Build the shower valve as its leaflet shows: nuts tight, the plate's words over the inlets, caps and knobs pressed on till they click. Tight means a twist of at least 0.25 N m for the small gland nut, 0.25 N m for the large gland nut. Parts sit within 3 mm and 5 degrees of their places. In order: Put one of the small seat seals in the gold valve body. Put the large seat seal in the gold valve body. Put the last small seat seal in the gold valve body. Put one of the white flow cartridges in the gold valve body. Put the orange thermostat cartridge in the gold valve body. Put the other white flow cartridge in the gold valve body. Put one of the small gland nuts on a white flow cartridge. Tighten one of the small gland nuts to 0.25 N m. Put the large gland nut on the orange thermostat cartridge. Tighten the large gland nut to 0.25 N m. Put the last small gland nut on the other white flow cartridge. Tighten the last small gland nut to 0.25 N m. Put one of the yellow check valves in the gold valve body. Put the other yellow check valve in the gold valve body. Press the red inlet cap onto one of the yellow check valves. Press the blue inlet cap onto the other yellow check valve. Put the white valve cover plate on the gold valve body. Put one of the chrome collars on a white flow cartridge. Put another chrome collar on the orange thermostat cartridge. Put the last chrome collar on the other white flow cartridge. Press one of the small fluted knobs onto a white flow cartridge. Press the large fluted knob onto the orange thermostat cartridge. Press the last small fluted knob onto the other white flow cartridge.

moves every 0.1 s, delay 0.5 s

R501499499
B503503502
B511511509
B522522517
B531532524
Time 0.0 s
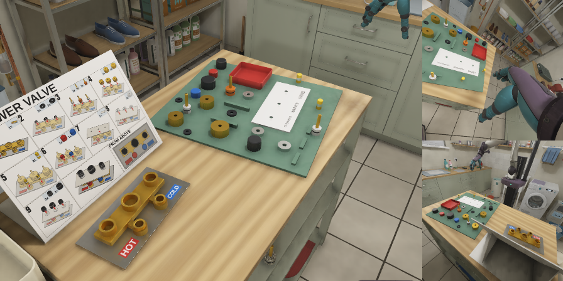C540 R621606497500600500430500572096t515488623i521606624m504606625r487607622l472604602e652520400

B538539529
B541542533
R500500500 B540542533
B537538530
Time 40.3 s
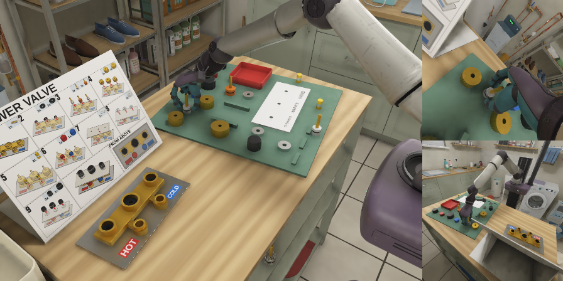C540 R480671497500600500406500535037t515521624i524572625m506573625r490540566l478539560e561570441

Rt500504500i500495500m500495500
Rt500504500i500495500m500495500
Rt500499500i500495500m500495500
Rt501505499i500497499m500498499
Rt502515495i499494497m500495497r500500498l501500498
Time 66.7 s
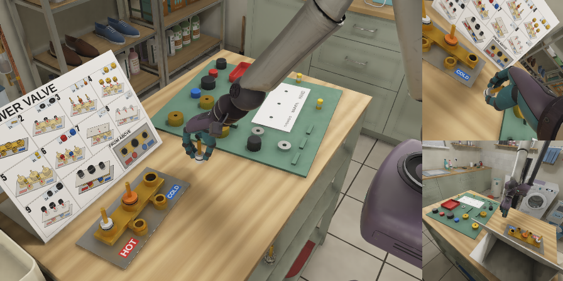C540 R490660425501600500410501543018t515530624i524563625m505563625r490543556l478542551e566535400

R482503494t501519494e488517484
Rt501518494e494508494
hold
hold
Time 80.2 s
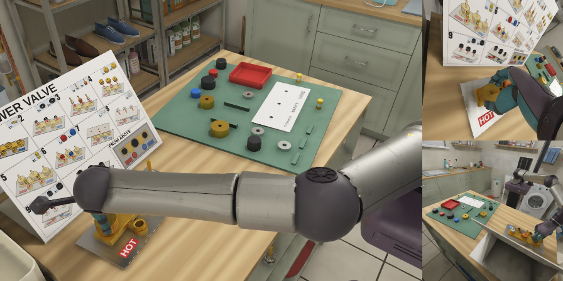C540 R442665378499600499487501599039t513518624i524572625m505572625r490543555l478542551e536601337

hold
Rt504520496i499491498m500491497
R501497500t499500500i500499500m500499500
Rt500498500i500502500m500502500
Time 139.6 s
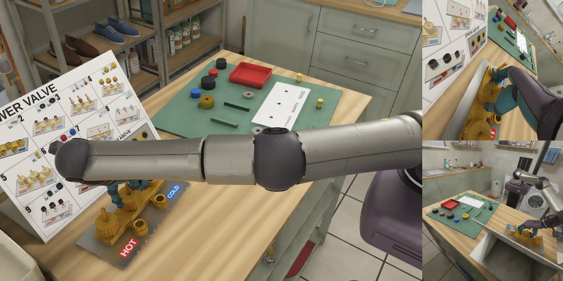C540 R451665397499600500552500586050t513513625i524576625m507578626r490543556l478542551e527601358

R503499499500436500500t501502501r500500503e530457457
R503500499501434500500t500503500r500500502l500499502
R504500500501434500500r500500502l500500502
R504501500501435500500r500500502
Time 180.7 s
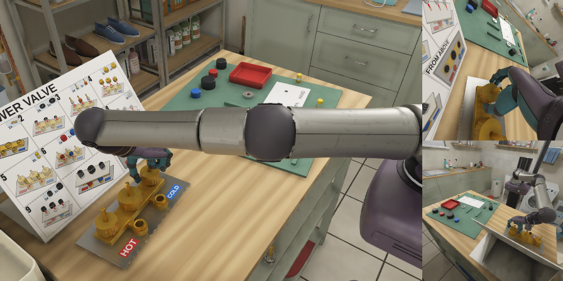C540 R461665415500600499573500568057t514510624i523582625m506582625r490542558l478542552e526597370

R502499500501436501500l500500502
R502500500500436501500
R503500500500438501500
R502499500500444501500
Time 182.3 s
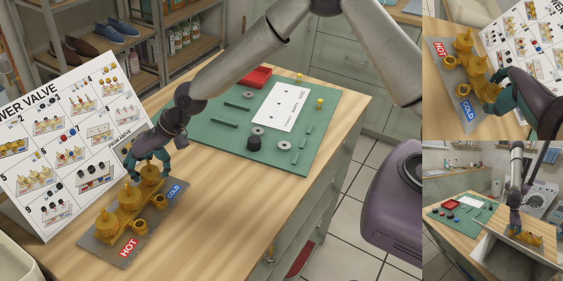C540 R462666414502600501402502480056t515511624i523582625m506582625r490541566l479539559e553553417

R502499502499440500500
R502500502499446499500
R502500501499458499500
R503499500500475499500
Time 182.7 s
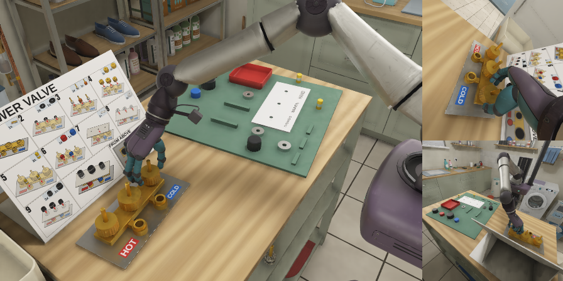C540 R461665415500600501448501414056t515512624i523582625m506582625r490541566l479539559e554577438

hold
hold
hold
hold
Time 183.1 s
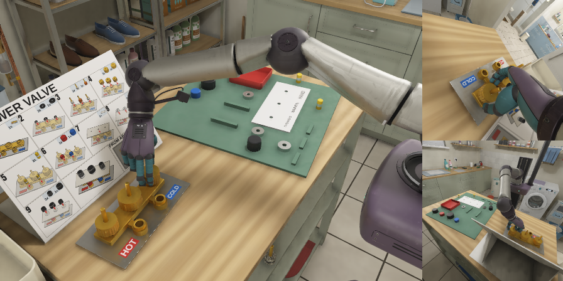C540 R461665415499600500511500401056t515512624i523582625m506582625r490541566l479539559e540594427

R501500501t500505500i500495500m500495500
R501500502
R501500502t500505500i500495500m500495500
Rt500504500i500495500m500495500
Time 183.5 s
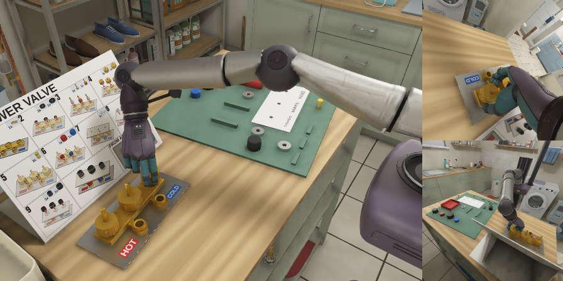C540 R462665415500600500520500402056t515512624i523582625m506582625r490541566l479539559e537597424

Rt500504500m500495500
Ri500501500m501500500
Rt500506500i500497500m500497499
R502500501500502500500t501520496i499490498m500490497r500500498l500501498
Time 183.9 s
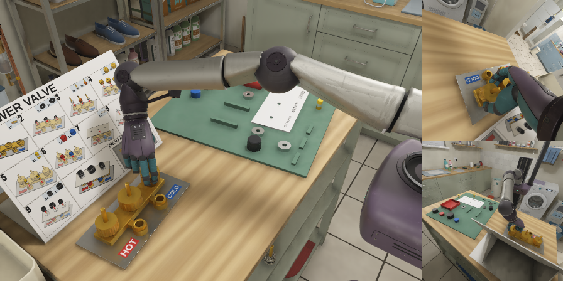C540 R461665415500600500520500402048t515515624i523578625m506578625r490541566l479539559e537598424

R502500500500513500500t503532491i499482497m499483495r500500497l501500497
R502499500500528500500t503534489i498482496m499482494l501500497
R501499500500544501500t504535488i498480495m499480493r500500497l501501497
R501499500500554501500r500500497l501500498
R501499500500560501500t503535488m500480494l500500498
R502499500499563501500m500481494r500500497l500500498
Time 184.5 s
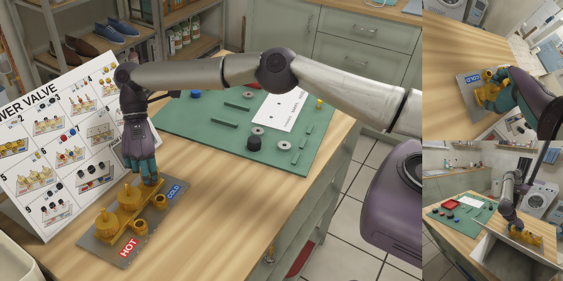C540 R461665416500600500519500402041t515520624i524575625m506575625r490541565l479539558e538597425

R502499500499563501500
R502500500500563501500r500501497l500501498
R501501500500561500500
R501501500500559500500
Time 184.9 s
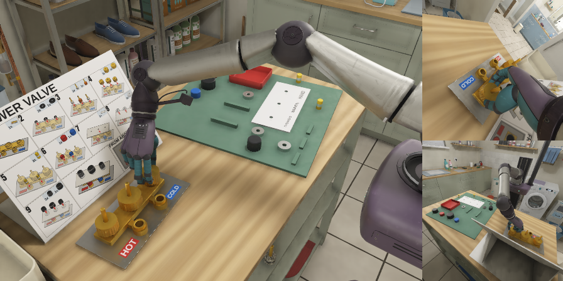C540 R461665416500600501477501403039t516520624i524574625m506574625r490541561l479540555e547586435

R501501500500554500500i497482496r499501499l500501499
R502501501501549501500
R502501501501545500500e471486395
R501501501501544500500t505536488r500501499l500501499e473501391
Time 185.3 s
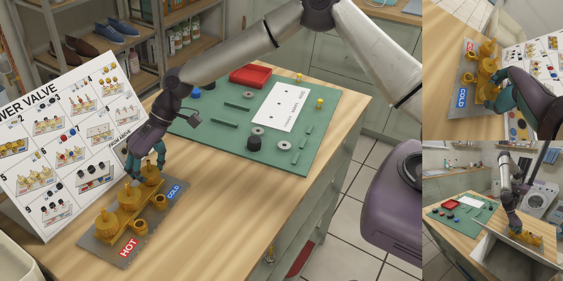C540 R461665415501600500412501453039t515520624i524574625m507574625r490541558l479540553e557562431

R501501501501545499500e476515392
R501501501502546499500
R501501501502552499500e482546398
R500500501502557499500
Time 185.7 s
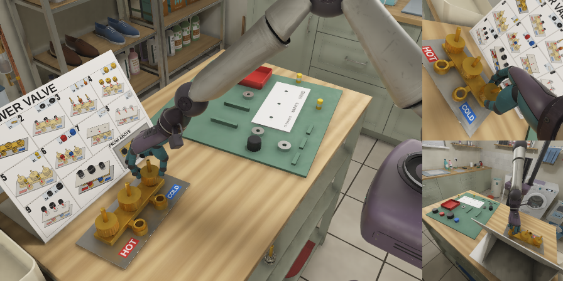C540 R461665415501600499400501508039t514520624i524574625m506574625r490542557l478541552e551551409

R500500501502561499500t501537487m499483494
R500500500502562499500
R500500500502563499500
R501500500501563499500
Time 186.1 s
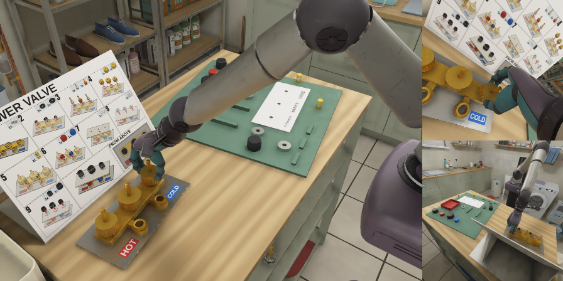C540 R462665416500600498423501564040t517519624i524574625m506573625r490543556l478542551e541556365

R501500500501563498500
R501500500500561498500
R501500500500555498500
R502500500500545499500
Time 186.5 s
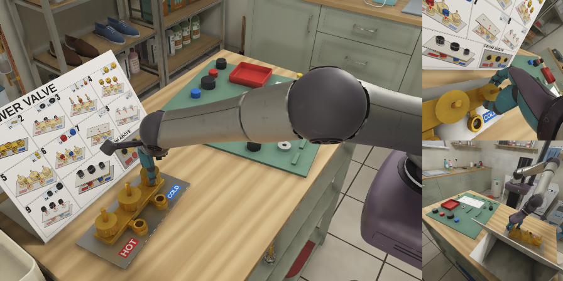C540 R461665416499600498476501597040t516518624i523572625m506572625r490543556l478542551e538572349

R502500500500528499500
Rt510538487i499484496
hold
hold
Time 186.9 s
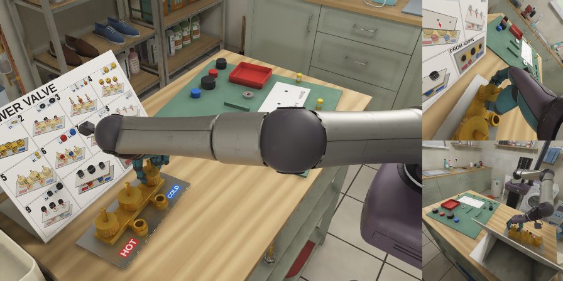C540 R461666416499600500549501587039t512518624i523572625m505573625r490543556l478542551e529590357

R502500500
hold
hold
R502499500t506528493i498488498m500487497
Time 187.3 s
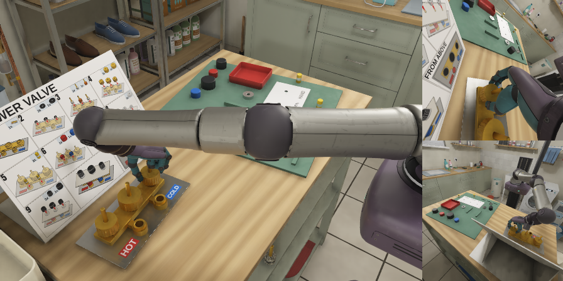C540 R461666416499600500580500560039t511519624i523572625m505574625r490543556l478542551e525599373

Rt502508499i499497499m500496499
Rt500499500i500501500m500501500
R501499500500497499500t500497500i501503500m500503500
R501499500500486499500t501495500i501505500m500505500
R502499499500471499500t502492500i500509500m500510500r500498503l500499501
R502499497500456500500t503494500i500507500m501506500r500498507l501498505
R503498497500445500500t502498500m501502500r500499505l500498504
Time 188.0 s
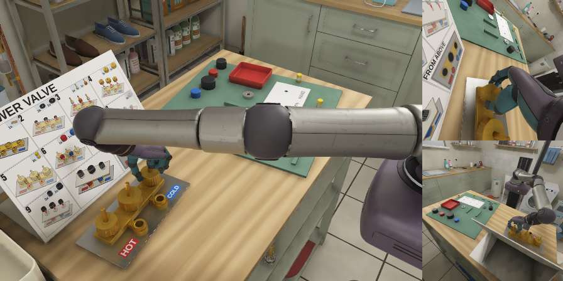C540 R461666416499600500580501560041t512518624i523573625m506574625r490543556l478542551e525599373

R503498498500439500500t501502500i500501500r500500503l501498506e525459445
R503499499501437500500r500500502
R502499499501436500500l501499504
R502500499501436500500r500500502
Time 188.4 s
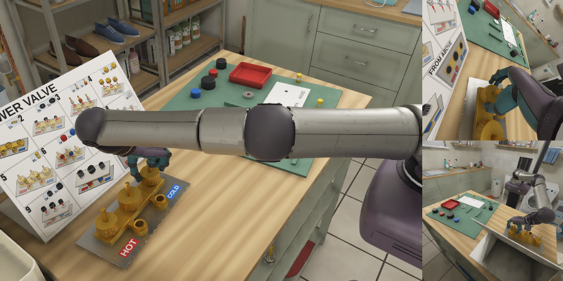C540 R461666416500600500567500575055t513511624i524580625m506582625r490542557l478541551e527593362

R502500499501436500500r500500502
R503500499501437500500r500500502
R502499498501442501500
R501498497500448501500
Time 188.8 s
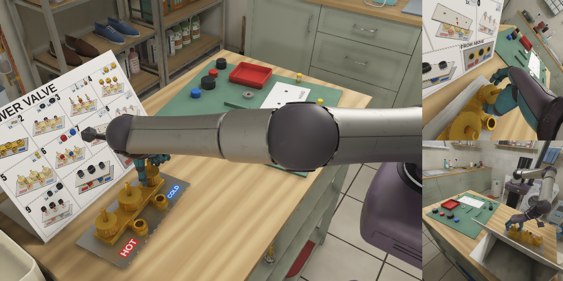C540 R461665416500600499502501600056t515511624i524582625m507582625r490541563l479539558e536577348

R500497497500452501500
R499497498499454501500e523485609
R499496499499455502500
R498495499499454502500e528514603
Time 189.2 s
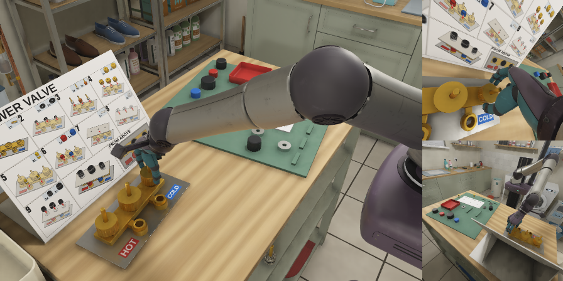C540 R462666416501600499440501580056t515512624i524582625m507582625r490541565l479539559e540562357

R499495499499450502500e529530600
R499495500499445501500e526544591
R499495502498441502500e519555577
R499495503498438502500e507561556
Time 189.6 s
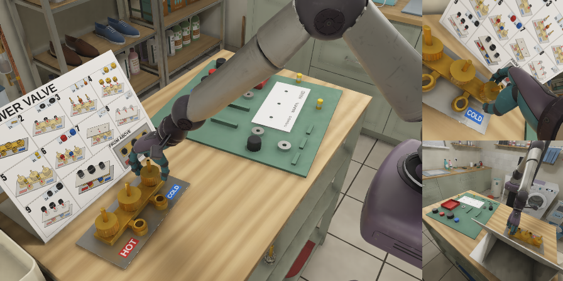C540 R462667416502600500406502533056t515512624i524582625m507582625r490541565l479539559e546550391

R500496502498437501500e492563534
R501497502498436501500e478562512
R502499502499437500500
R502500501499438500500
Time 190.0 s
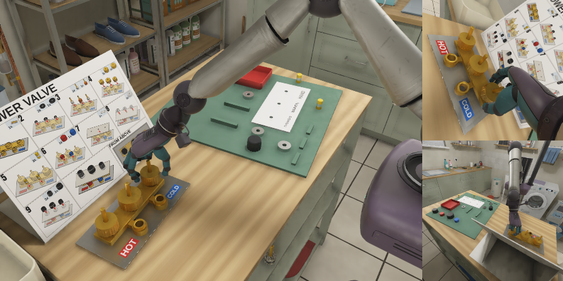C540 R462666415502600501406502467056t515512624i524582625m507582625r490541565l479539559e556561430

R502500501499445499500
R502499500499454499500
R503499500499471499500
hold
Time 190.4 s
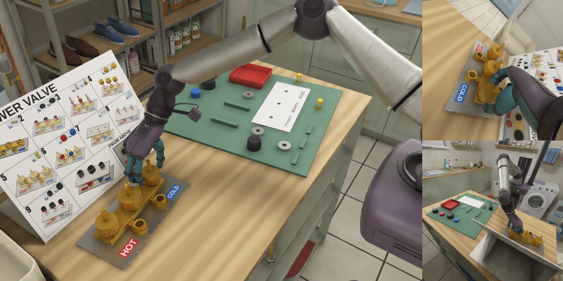C540 R461665415500600501453501412056t515512624i524582625m507582625r490541565l479539559e551581437

hold
hold
hold
hold
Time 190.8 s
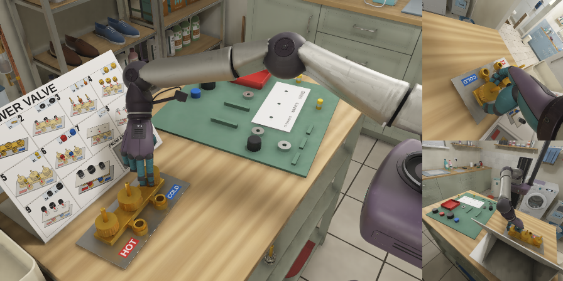C540 R461666416499600500509500400056t515512624i524582625m507582625r490541565l479539559e540594428

Rt500501500i500499500m500499500
R502500500t500505500i500495500m500495500
hold
R502500500t500505500i500495500m500495500
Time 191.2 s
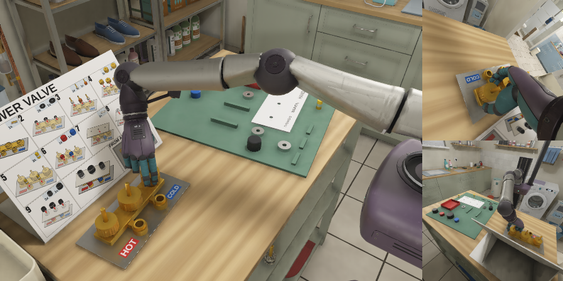C540 R461665416500600500521500402056t515512624i524582625m507582625r490541565l479539559e536599423

Rt500504500i500495500m500495500
Rt500504500i500495500m500495500
Rt500499500i500499500m500500499
Rt501513498i499494499m500494498r500500499l500501499
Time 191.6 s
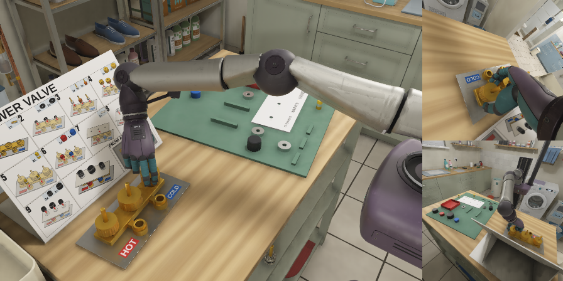C540 R461666416500600500521500402051t515514624i524579625m507579625r490541565l479539559e536599423

R502499501501502500500t502527493i498487497m499487496r500500497l500500498
R502499501501513500500t503536488i498481495m499482494l501500497
R502499500501528501500m499482494r500500497l501500497
R501499500500544501500t503535488i498480495m500480494r500500497
R501498500500555501500l501500498
R501499500499561501500r500500497l500500498
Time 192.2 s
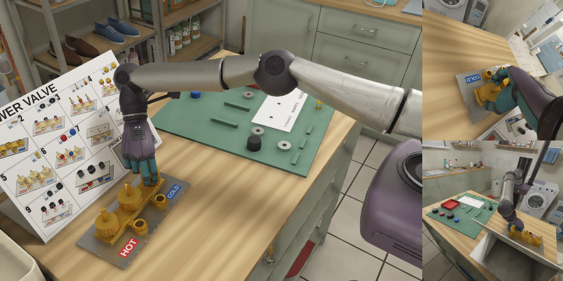C540 R461666416500600500521500402042t515519624i524575625m507576625r490541565l479539559e536599423

R501499500500563501500l500500498
R501499500500564501500
R501499500500563501500t503533490i497483496m499483495r500501497l500501498
R502500500500561501500t504537488i497482496m498482494
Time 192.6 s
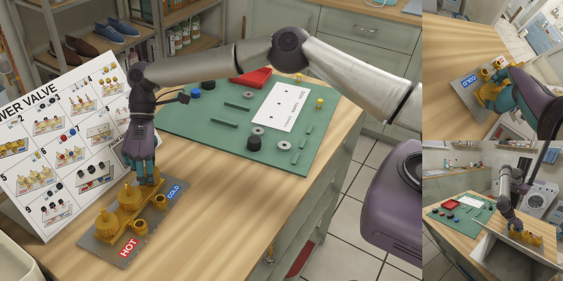C540 R461666416500600501486501401040t515520624i525574625m507575625r490541561l479539556e543590432

R502501500500559501500
R502500501500554500500m499482494r499501499l500501499
R501500501501549500500
R501501501501546500500e471486394
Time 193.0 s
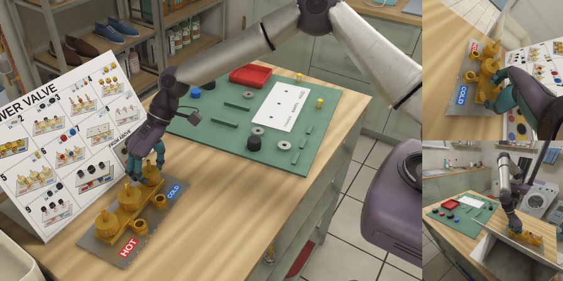C540 R461666415501600500417501445040t515519624i525573625m507574625r490541558l479539553e557567435

R501500501501545500500
R501500501501544500500e477516392
R501500502501546499500e480530395
R501500502502551499500
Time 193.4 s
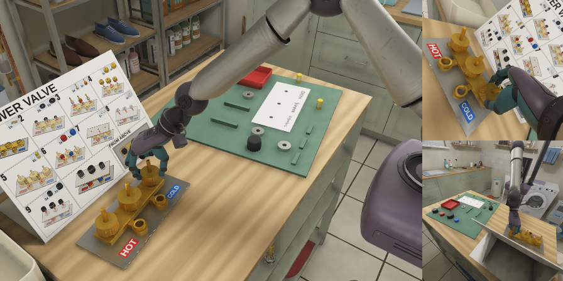C540 R461666415501600499400501508039t515520624i524574625m506574625r490542556l478541551e550551409

R501499501502557499500e484560409
R500499501502561499500
R500499501502563499500
R501499500502563499500
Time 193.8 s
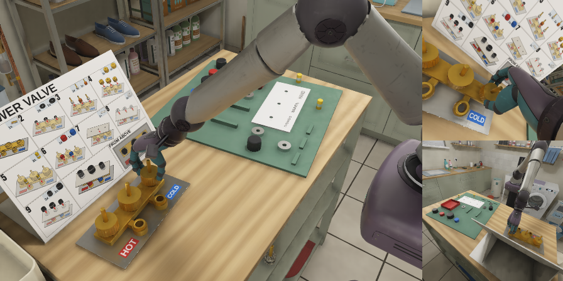C540 R461666415500600498415501552040t516520624i524574625m506574625r490542556l478541551e544551382

R501499500501563499500t502538487i498484496m500485495r500501499l500501499
R501499500501563499500
R501499501500562498500
R502499500500555498500t507538487
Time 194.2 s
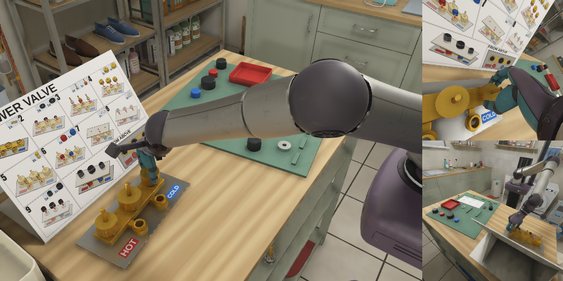C540 R461666416499600498476501597040t516518625i524572625m506572625r490542556l478541551e538573348

R502499500500545499500
R503499500500528499500t510538487m499482494
hold
hold
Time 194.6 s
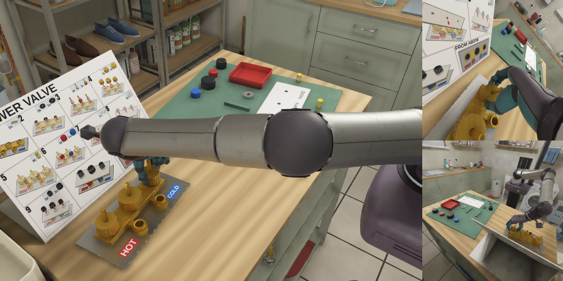C540 R461666416498600500541501591039t511518624i524572625m507573625r490543555l478542551e532586352

Rt510537487
hold
Rt507527493i498488497m500487496
Rt501508499i500496499m500496499
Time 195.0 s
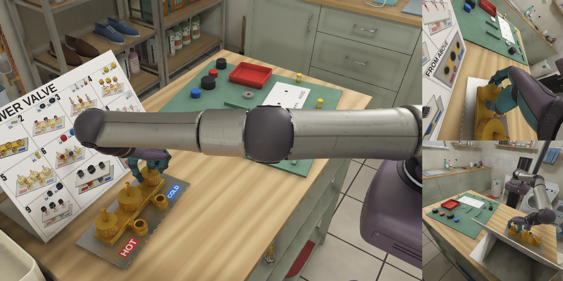C540 R461666416499600501579500561039t511519624i524572625m506574625r490543555l478542550e525599371

R502498501t499499500i500501500m500501500
Rt499497500i500503500m500503500
R502498500499496499500t500495499i500505500m500505500r500500501
R502499499499484499500t502492500i500509500m500510500r500499502l500499501
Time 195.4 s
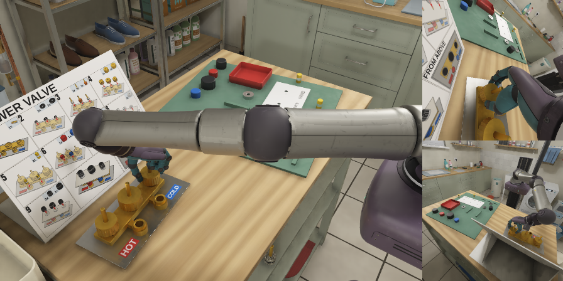C540 R461666416499600501580500560040t513519624i524573626m506574625r490543555l478542550e525600373

R502499498500470500500t503493500i500507500m500505500r500498506l501498505
R502499498500455500500t503498500i500504500r500499504l501497505
R503499498500445500500r500499506l501499506
R503499499501439500500t501503500r500499505e525460446
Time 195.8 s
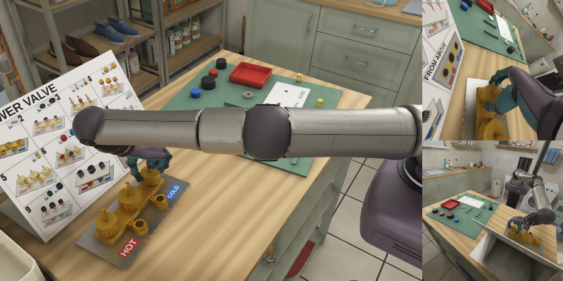C540 R461666416500600501580500560045t511516624i524575626m506576625r490543555l478542550e525600373

R503499499501437500500r500499505l500500503
R502499499501436500500r500500502
R502499499501436500500r500500501l500500501
R503500500501436500500l501500501
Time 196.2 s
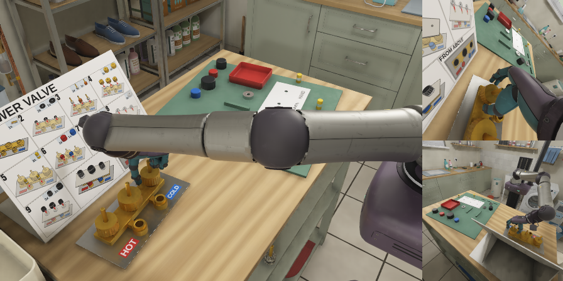C540 R461666416499600499553501585058t514510624i524582626m506582625r490541560l478539555e528593361

R503500499501438500500
R502500499500443501500
R500498498500448501500
R500497498500452502500
